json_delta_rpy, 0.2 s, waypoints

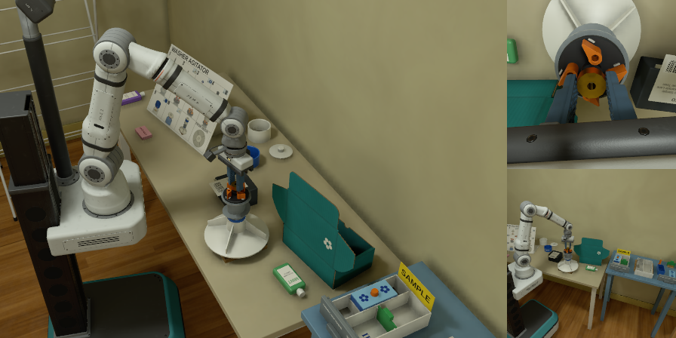R 452 -154 245, 1 0 -100, -47 88 0, 29. Base. Camera 198 -1514 1409, 17 76 -62, 98 -21 1

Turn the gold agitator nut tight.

{"arm": {"position": {"x": 0.6, "y": 1.8, "z": 0.1}, "rotation": {"roll": 0.4, "pitch": 0.3, "yaw": -38.4}, "grip": 0.16}, "base": {"forward": -0.2, "left": 0.0, "turn_left": 0.0}}
